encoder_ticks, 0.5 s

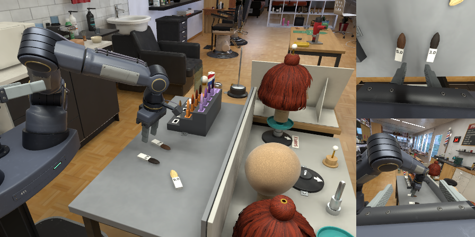R joints 40 -13 26 126 76 79 47, 342 -89 358, 30 95 -7, 93 -27 24, 110. L joints -47 67 -83 93 40 77 136, 452 230 72, -21 6 -98, -15 -99 -3, 42. Torso joints 467. Base. Camera 836 -460 559, -32 82 -48, 93 36 -2
2499,1904,2348,3485,2910,2942,2587,110,1516,2805,1108,3105,2509,2920,3592,42,467,0,0,2048

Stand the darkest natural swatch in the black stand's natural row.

2499,1903,2348,3484,2910,2944,2588,110,1598,2927,1187,2892,2469,3141,3699,42,467,0,0,2048
